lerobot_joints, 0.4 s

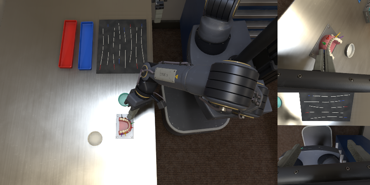R joints -53 7 -23 91 -15 93 30, 355 -131 292, 0 0 -100, 0 -100 0, 110. L joints -21 37 1 116 -82 58 26, 478 193 40, 43 50 -75, 69 35 63, 1. Torso joints 474. Camera 461 345 860, -3 -29 -96, -99 10 0
{"right_j1.pos": -53.0, "right_j2.pos": 6.7, "right_j3.pos": -23.3, "right_j4.pos": 91.2, "right_j5.pos": -14.8, "right_j6.pos": 92.8, "right_j7.pos": 30.1, "right_grip.pos": 100, "left_j1.pos": -20.7, "left_j2.pos": 37.2, "left_j3.pos": 0.6, "left_j4.pos": 116.3, "left_j5.pos": -82.5, "left_j6.pos": 57.8, "left_j7.pos": 26.1, "left_grip.pos": 1, "t1.pos": 473.8}

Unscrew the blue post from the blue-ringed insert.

{"right_j1.pos": -53.0, "right_j2.pos": 6.7, "right_j3.pos": -23.3, "right_j4.pos": 91.2, "right_j5.pos": -14.8, "right_j6.pos": 92.8, "right_j7.pos": 30.1, "right_grip.pos": 100, "left_j1.pos": -22.9, "left_j2.pos": 37.3, "left_j3.pos": -2.0, "left_j4.pos": 116.2, "left_j5.pos": -81.3, "left_j6.pos": 56.8, "left_j7.pos": 76.9, "left_grip.pos": 0, "t1.pos": 473.9}
